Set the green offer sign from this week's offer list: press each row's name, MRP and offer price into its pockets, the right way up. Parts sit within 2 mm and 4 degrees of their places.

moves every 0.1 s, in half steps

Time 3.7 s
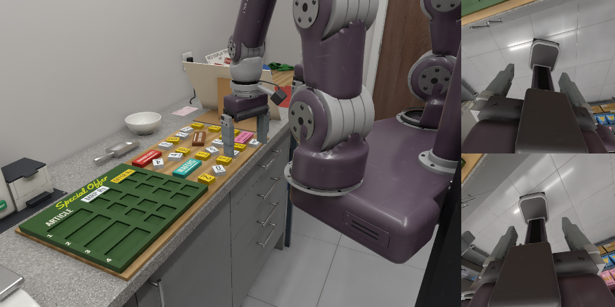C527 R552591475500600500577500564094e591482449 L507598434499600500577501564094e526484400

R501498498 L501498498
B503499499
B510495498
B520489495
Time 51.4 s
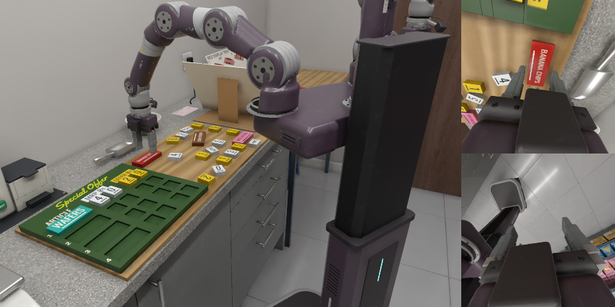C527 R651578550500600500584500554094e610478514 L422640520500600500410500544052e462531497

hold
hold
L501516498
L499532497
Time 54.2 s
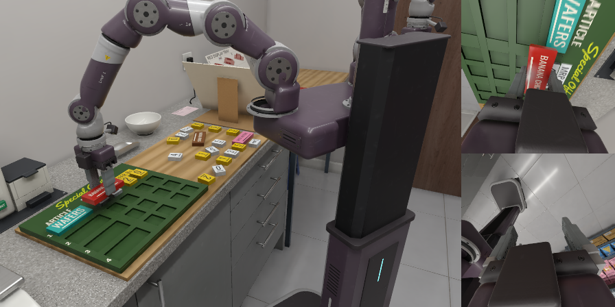C527 R651578550500600500584500554094e611478514 L412633440501600501410500544045e455523450

L483514378
L485518395
L490522423
L493522450
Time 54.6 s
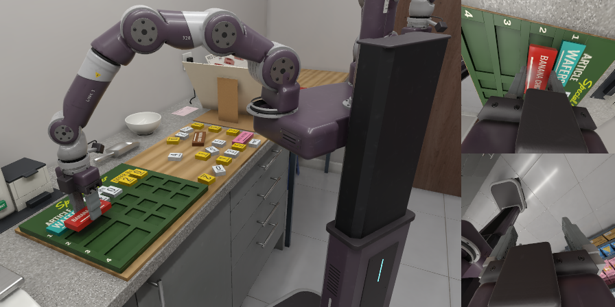C527 R651578549500600500584500554094e611478514 L409638421501600501410500544045e455530437

L498514476499500502500
hold
hold
hold
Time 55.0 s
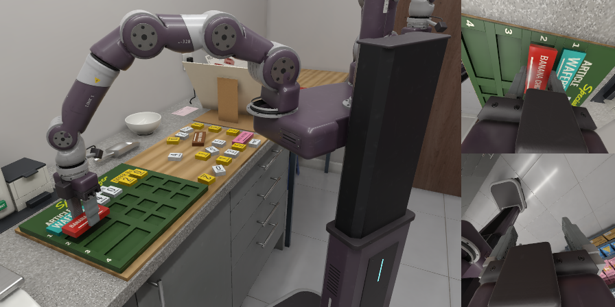C527 R651578550500600500584500554094e611478514 L409639419500600500410500544045e454532435

hold
hold
L502510501
L504520500
L504520500
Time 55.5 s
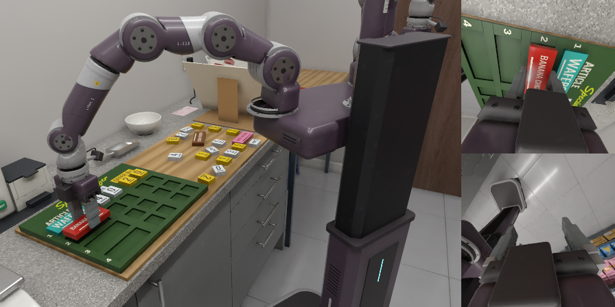C527 R651578550500600500584500554094e610478514 L409641419500600500410500544045e454534435

L502516501
L502514501
L503512502
L503508502
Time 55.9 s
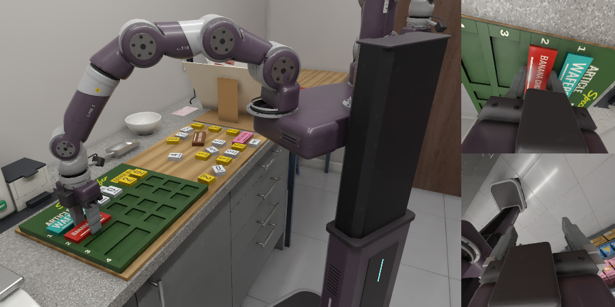C527 R651578550500600500584500554094e610478514 L409645418500600500410500544045e453537435

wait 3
L502502501500500500514
L502502501500500500507
hold
hold
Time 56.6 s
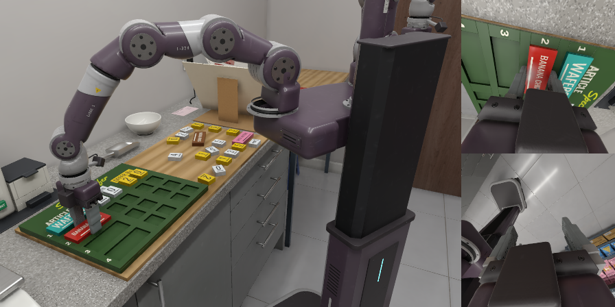C527 R651578550500600500584500554094e610478514 L409645418500600500410500544045e453537435

hold
hold
L502484501
L502460501
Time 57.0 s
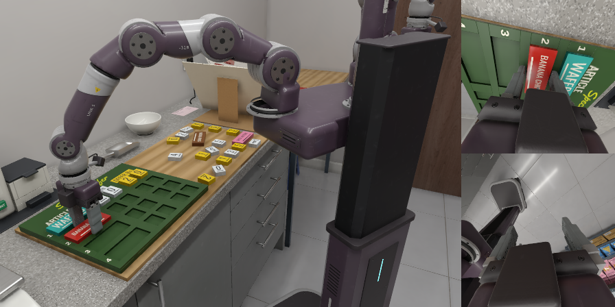C527 R651578550500600500584500554094e610478514 L409643418500600500410500544052e453536435

L505446512500504500500
L512454527500508500500
L522468551500516500489
L531480579501526498500
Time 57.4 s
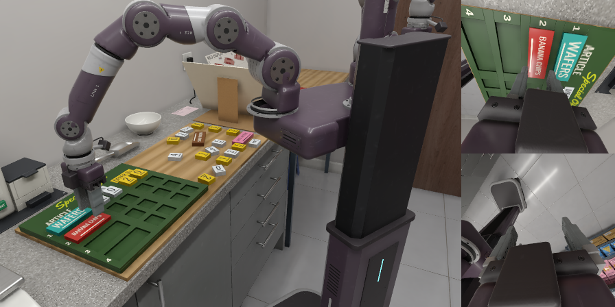C527 R651578549500600500584500554094e610478514 L412635426499600500414500551041e456527438

L540488600501534498500
L547492613500540500500
L548496619500542500500
L549498621501540498500
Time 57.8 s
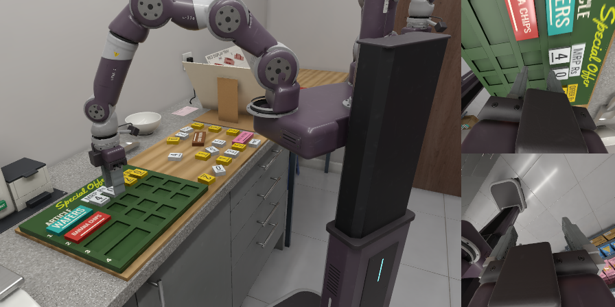C527 R651578550500600500584500554094e610478514 L420634450500600499432500573041e458519452

L550498620501540498500
L550498620503542499500
L549498621503542499500
L549500621501542498500
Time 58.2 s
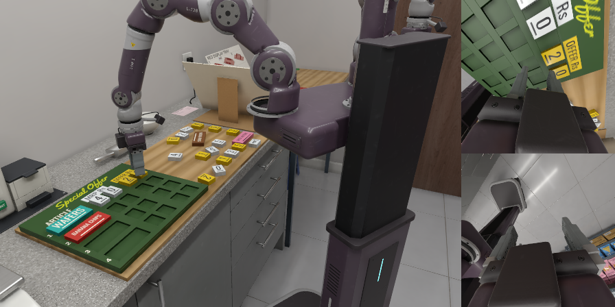C527 R651578550500600500584500554094e610478514 L429634475500600499456500590041e461516468

L550500620501542498500
L547500620503542499500
L547500620503540499500
L549504621503540499500
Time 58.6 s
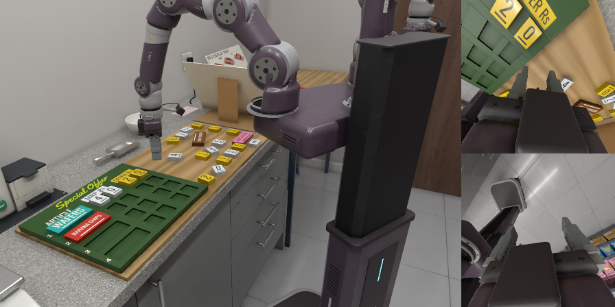C527 R651578550500600500584500554094e610478514 L438634500500600499484501599041e467516485

L547510613503540499500
L542518601503536499500
L533522580503528499500
L523524557501520498500
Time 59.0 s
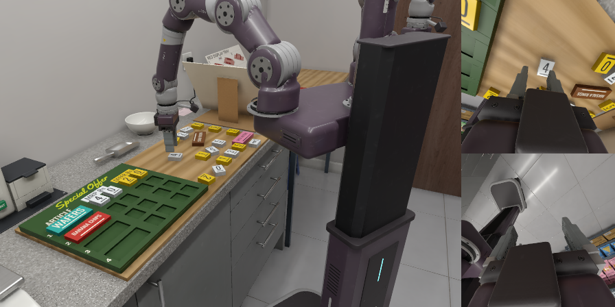C527 R651578550500600500584500554094e610478514 L445638520500600500508501600041e472520499

L513520535502512501500
L506510515
hold
L501498498501500498500
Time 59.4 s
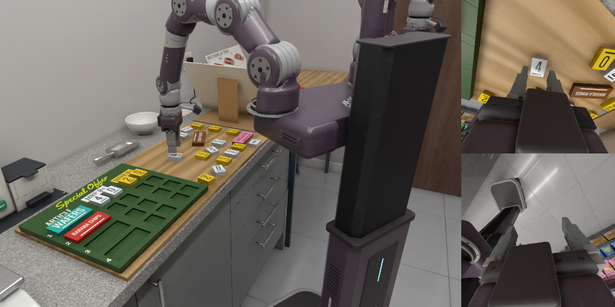C527 R651578550500600500584500554094e610478514 L446640523500600500511500599041e473522502

hold
hold
hold
L500516500
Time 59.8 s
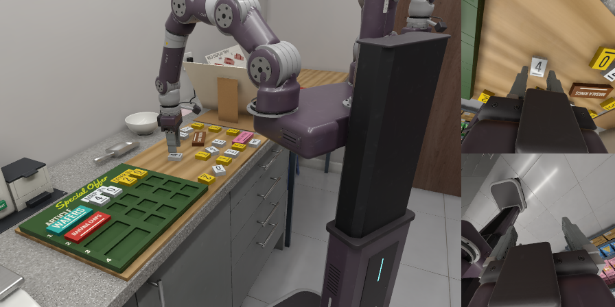C527 R651578550500600500584500554094e610478514 L446640523500600500511500599041e473523502

L500532500
Re500502500 L500536500e486528513
L501528498
L501518498
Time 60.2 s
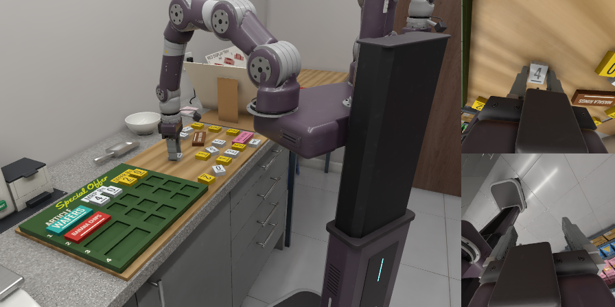C527 R651578550500600500584500554094e610478514 L446647523500600500511500599041e470528504

L501506498502500501460
hold
hold
hold
